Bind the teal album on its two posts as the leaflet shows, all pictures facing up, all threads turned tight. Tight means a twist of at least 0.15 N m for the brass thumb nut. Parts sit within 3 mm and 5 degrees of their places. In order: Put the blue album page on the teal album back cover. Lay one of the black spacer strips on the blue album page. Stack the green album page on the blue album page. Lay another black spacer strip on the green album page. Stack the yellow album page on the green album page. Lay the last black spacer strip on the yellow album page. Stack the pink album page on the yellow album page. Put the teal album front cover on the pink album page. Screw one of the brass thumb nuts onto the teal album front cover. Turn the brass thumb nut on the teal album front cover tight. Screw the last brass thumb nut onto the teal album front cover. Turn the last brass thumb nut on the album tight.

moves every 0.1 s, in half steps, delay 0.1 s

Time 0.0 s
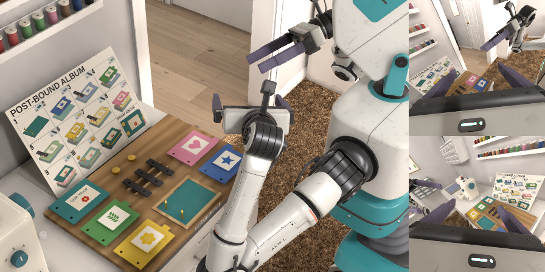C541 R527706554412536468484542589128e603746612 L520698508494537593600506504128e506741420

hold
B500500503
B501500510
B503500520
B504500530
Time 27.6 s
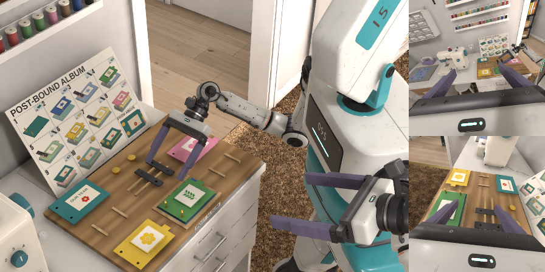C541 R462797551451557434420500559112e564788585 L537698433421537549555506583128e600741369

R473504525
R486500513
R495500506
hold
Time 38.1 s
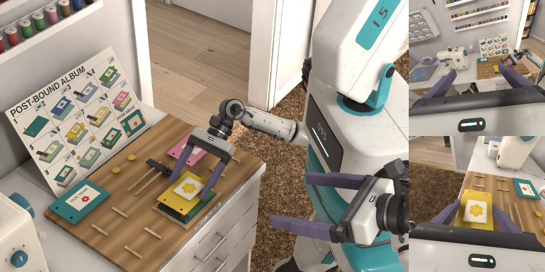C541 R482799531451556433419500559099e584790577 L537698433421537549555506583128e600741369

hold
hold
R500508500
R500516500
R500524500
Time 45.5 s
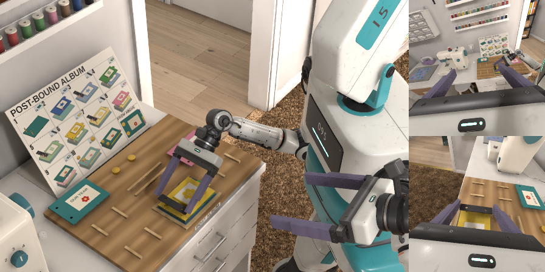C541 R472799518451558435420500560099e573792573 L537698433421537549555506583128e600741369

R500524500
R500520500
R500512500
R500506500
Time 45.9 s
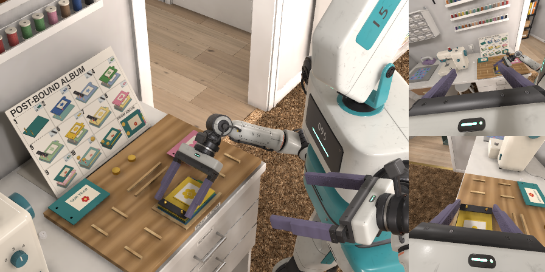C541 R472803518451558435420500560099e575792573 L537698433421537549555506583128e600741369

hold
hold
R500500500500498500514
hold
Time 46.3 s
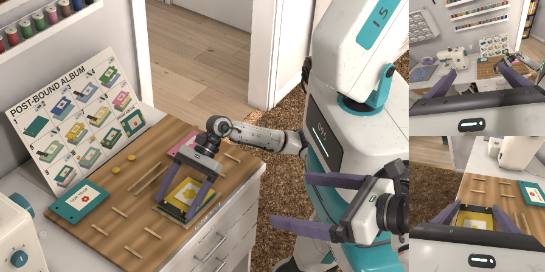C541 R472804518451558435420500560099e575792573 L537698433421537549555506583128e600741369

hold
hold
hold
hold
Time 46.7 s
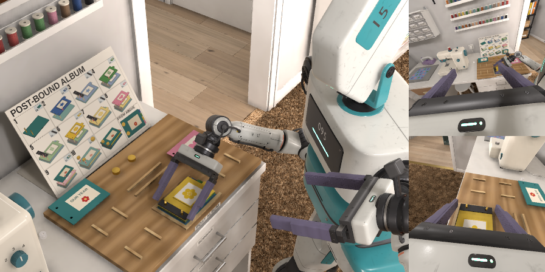C541 R472804518452558434419500559113e575792573 L537698433421537549555506583128e600741369

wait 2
R500480502
R501462508e486500500
R508460533
R513466562
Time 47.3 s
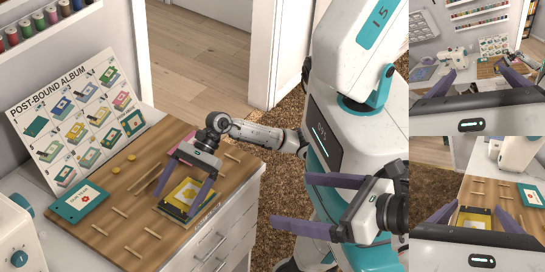C541 R472800519452558434419500559113e573791573 L537698433421537549555506583128e600741369

R518482587
R521498597500500498500e527486545
R521506601e530486540
R519506601e529484542
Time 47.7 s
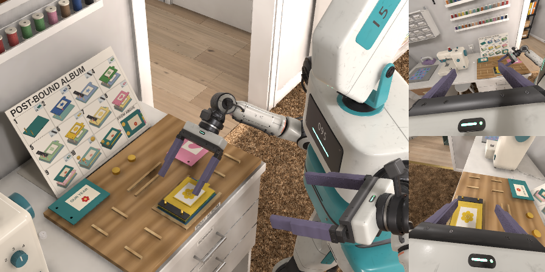C541 R476796537452558435420500559113e577789583 L537698433421537549555506583128e600741369

R519506601502500500500e527484541
R521506601e524484537
R521506601e520482535
R521506601e516480534
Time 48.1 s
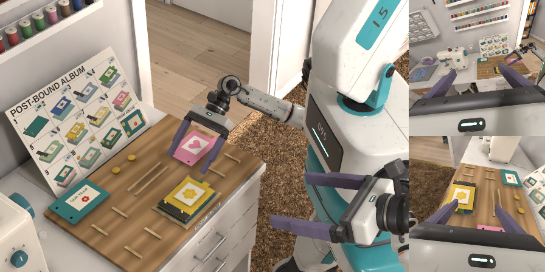C541 R481797559452559435420500559113e582785591 L537698433421537549555506583128e600741369

R521506599e512482532
R519506597e507482531
R517506582502502498500e503484527
R513504564
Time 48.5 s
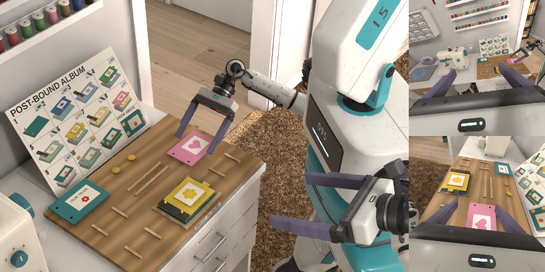C541 R486798581452558435420500559113e585781598 L537698433421537549555506583128e600741369

R508502539
R503502523
hold
hold
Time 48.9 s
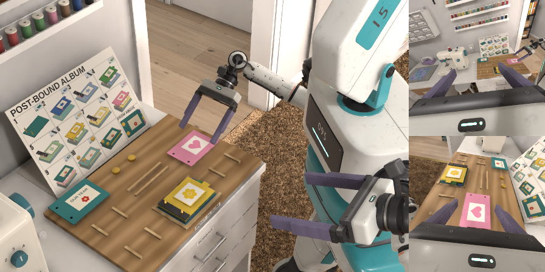C541 R488798591452559436420500560113e585779602 L537698433421537549555506583128e600741369

hold
hold
hold
R491514491
R482528480
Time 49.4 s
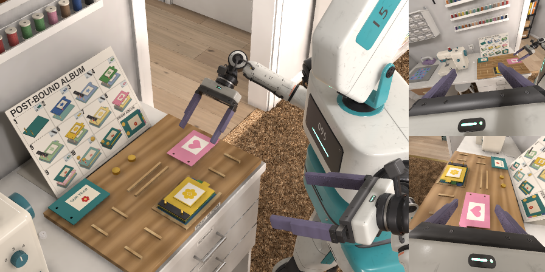C541 R488798591452559436420500560113e585779602 L537698433421537549555506583128e600741369

R480536480
R485534486
R493526493
R498516496
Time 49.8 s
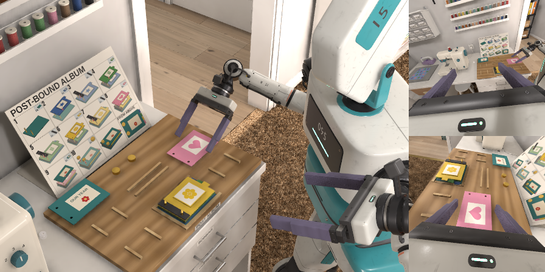C541 R484805587452559436420500560113e584781600 L537698433421537549555506583128e600741369

hold
hold
R500500502500498500477
hold
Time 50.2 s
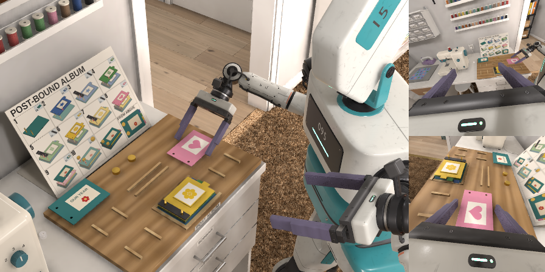C541 R484807587452559436420500560113e584781599 L537698433421537549555506583128e600741369

hold
hold
hold
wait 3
R500482500
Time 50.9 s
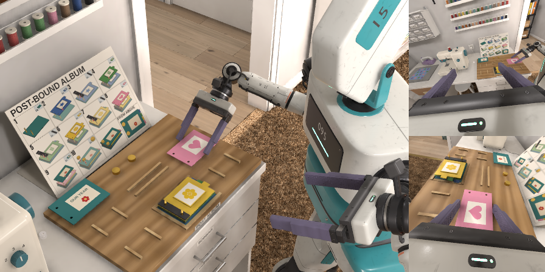C541 R484807587452559435419500559099e583781599 L537698433421537549555506583128e600741369

R501464494
R499456472
R498458445e500508486
R497476423e501516472
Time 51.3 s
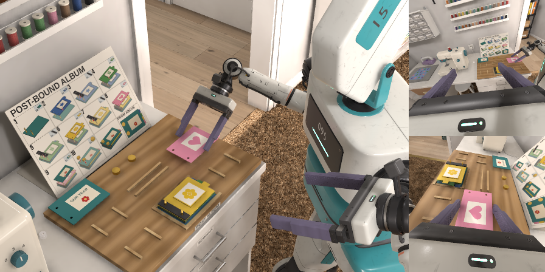C541 R484801584452560435420500559099e583780600 L537698433421537549555506583128e600741369

R497492407e506520464
R495500401e506520462
R495502401e502518462
R497502401e500518462
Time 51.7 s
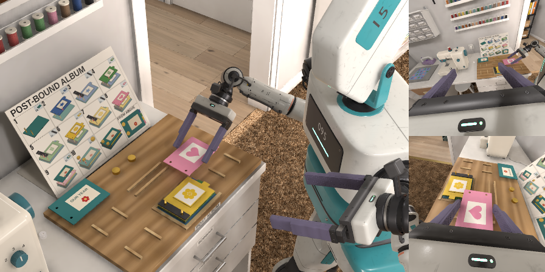C541 R483798565452560436420500560099e584784593 L537698433421537549555506584128e600741369

R497502401e498516462
R497502405e494516461
R496500411e492514461
R498500429e494510467
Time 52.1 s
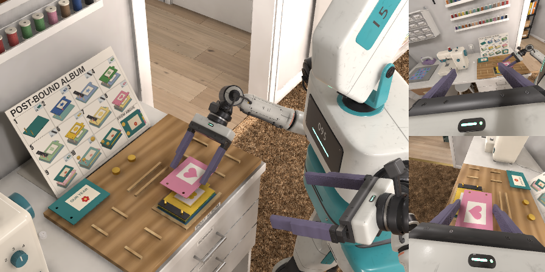C541 R482799544452560435420500559099e583788585 L537698433421537549555506584128e600741369

R500500450e495508477
R499502472e495506487
R500502486e497502494
R501500494e498500496
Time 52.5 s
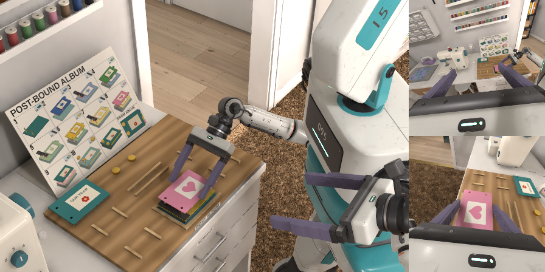C541 R481799532452559435420500559099e582790580 L537698433421537549555506583128e600741369

hold
hold
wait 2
R500508500
R500514500
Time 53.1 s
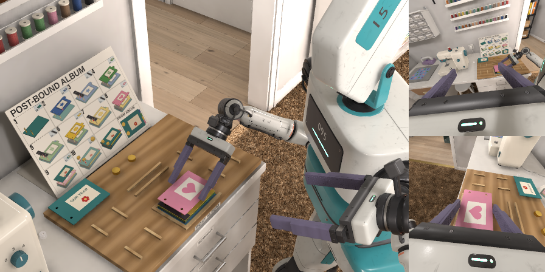C541 R482799531452559435419500559099e582790579 L537698433421537549555506583128e600741369

R500518500
R500518500
R500516500
R500510500
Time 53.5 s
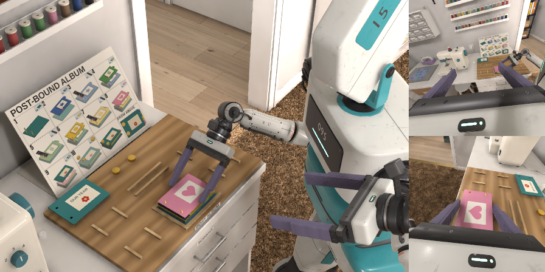C541 R481802531452559435419500559099e584790579 L537698433421537549555506583128e600741369

R500504500
hold
hold
R500502500500500500513
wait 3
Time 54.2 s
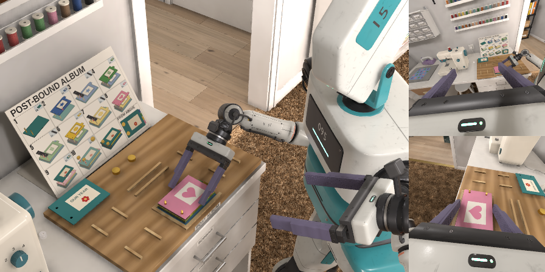C541 R481804531452559435419500559099e584790578 L537698433421537549555506583128e600741369

hold
hold
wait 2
R498482500
R492464501500500500506
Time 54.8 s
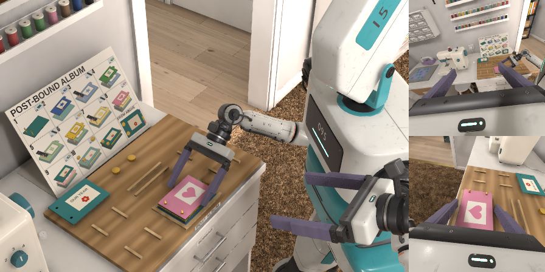C541 R481804531452559435419500559112e584790578 L537698433421537549555506583128e600741369

R466460502
R435466503e419502503
R411482502498500502500e408500495
R399498502e408494495
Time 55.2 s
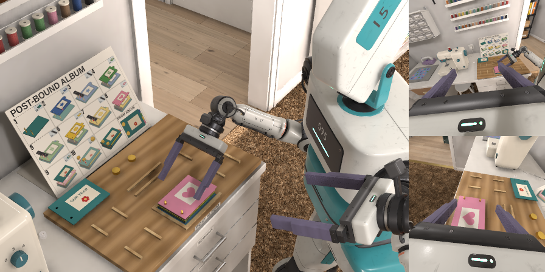C541 R474796531452559435419500559118e573790580 L537698433421537549555506583128e600741369

R397504504498500502500e410488494
R397504504e412484492
R397504502e415480490
R395504504500502502500e417474488
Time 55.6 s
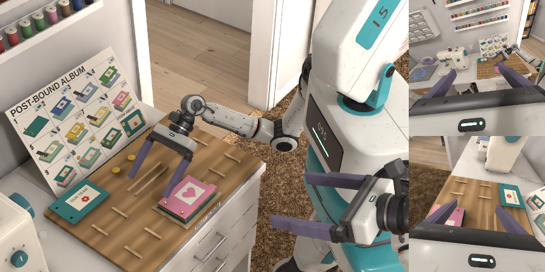C541 R452796532452558434419501559118e553788579 L537698433421537549555506584128e600741369

R395506504498502504500e419466487
R395506504e419462485
R397506504e419454483
R401504505500502502500e422448481
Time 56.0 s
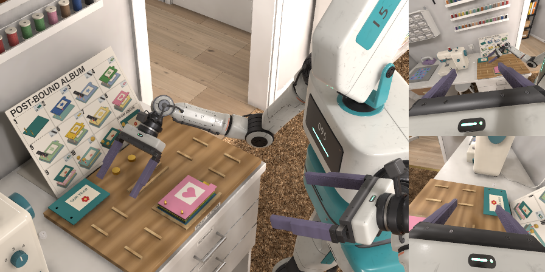C541 R429797533452556433419501559118e534780576 L537698433421537549555506584128e600741369

R417504503
R435504503
R457502503
R476502501
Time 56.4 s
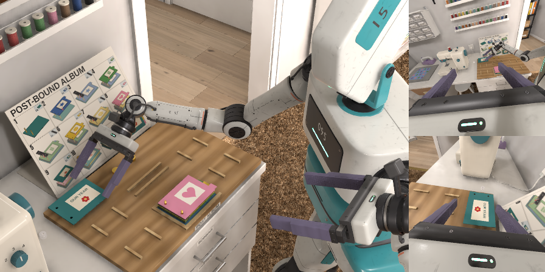C541 R411798534451555432419501559118e518768573 L537698433421537549555506584128e600741369

hold
R498502500500502502500
hold
hold
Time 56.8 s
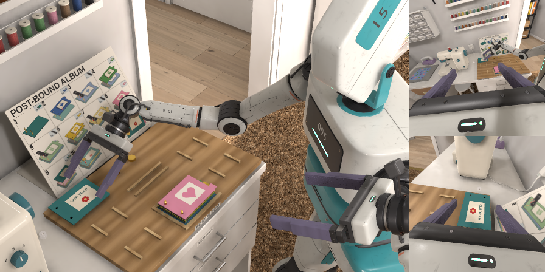C541 R407798534450555433420500560118e516766573 L537698433421537549555506583128e600741369

hold
R489514489
R480528478
R481534476
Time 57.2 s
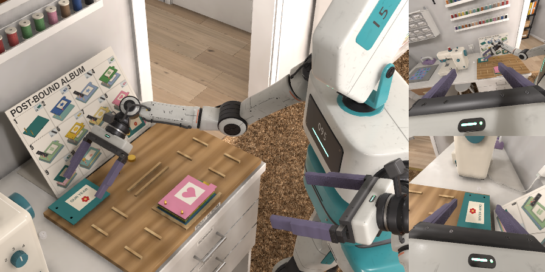C541 R407799533450555433420500560118e515766572 L537698433421537549555506583128e600741369

R486536482
R491526491
R496514498
R500506500
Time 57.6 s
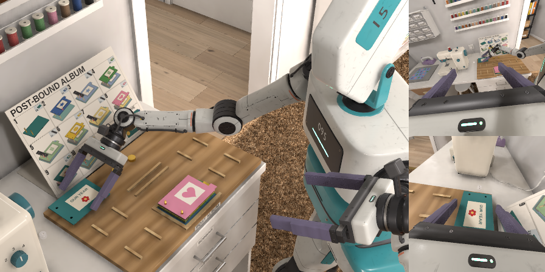C541 R403806529450555433420500560118e512762569 L537698433421537549555506584128e600741369

hold
R500502500500502498478
hold
R500500500500500500500
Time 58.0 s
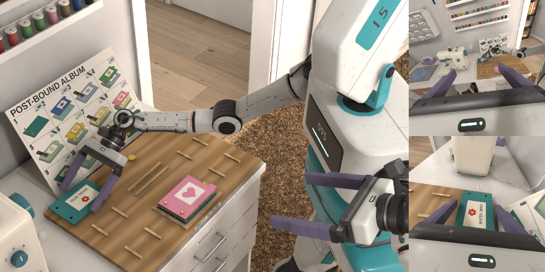C541 R403807529450555433420500560118e512762569 L537698433421537549555506583128e600741369

hold
hold
hold
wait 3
R500480500
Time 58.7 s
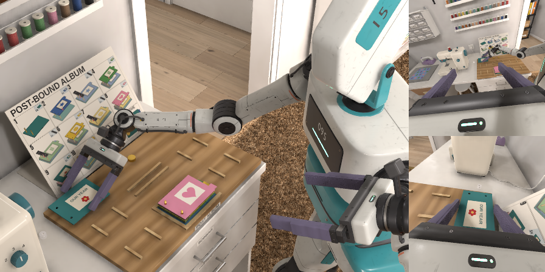C541 R403807529450555433420500560105e512762569 L537698433421537549555506583128e600741369

R506460501
R532454502e533536508
R562460501e557560513
R588476502e576570521
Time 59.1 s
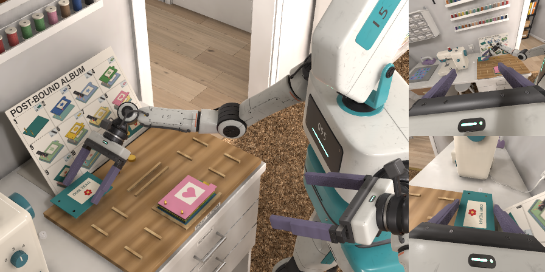C541 R408799529449556434421500561105e515766570 L537698433421537549555506583128e600741369

R602494502e588568522
R608502502e592560521
R611502501e592550519
R611502501e592542519
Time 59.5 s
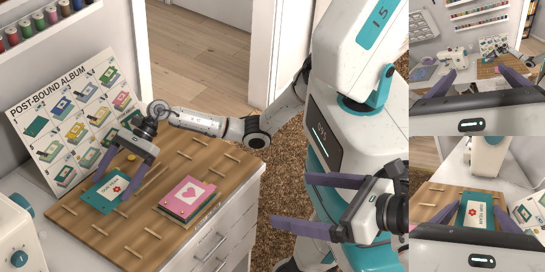C541 R430798530449555434421499561105e534781574 L537698433421537549555506583128e600741369

R611504501e593534517
R609504500e595526513
R609502500e595520511
R610502503500496500500e598514509
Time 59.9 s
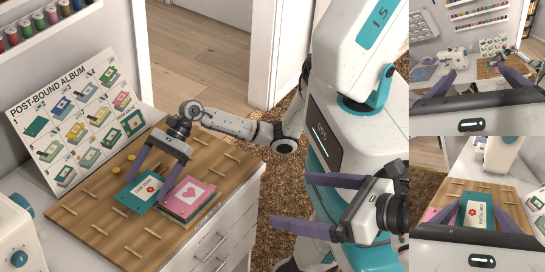C541 R454798530449555434421500561105e555789577 L537698433421537549555506583128e600741369

R608504502e600506507
R593504501e590500504
R574502500e574496502
R550502500e550496502
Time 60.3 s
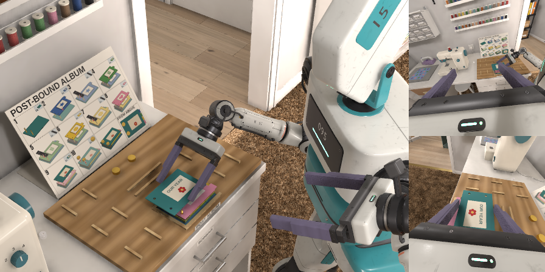C541 R475798530450555433420499560105e577790578 L537698433421537549555506583128e600741369

R528502501e528496501
R512500501
R504500500
hold
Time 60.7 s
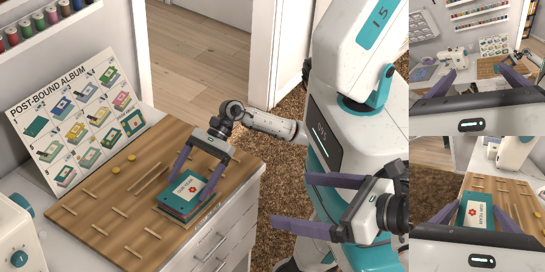C541 R481799531450555433420500559105e584790579 L537698433421537549555506583128e600741369

hold
R500506498
R498512498500502500500
R498516498
R500516500
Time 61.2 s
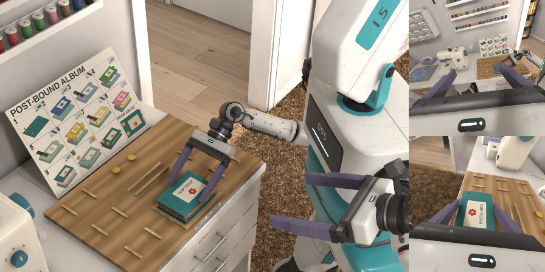C541 R481800530450555433420500560105e585790578 L537698433421537549555506583128e600741369

R500512502
R500508500
hold
hold
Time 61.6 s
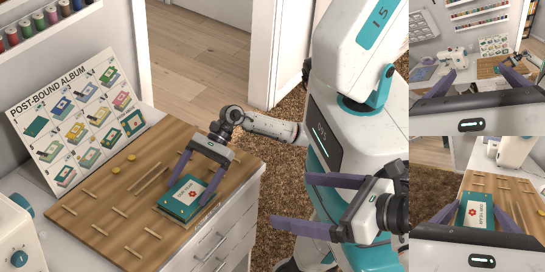C541 R481803530450555433420500560105e586790578 L537698433421537549555506583128e600741369

hold
R500502500500500500513
hold
hold
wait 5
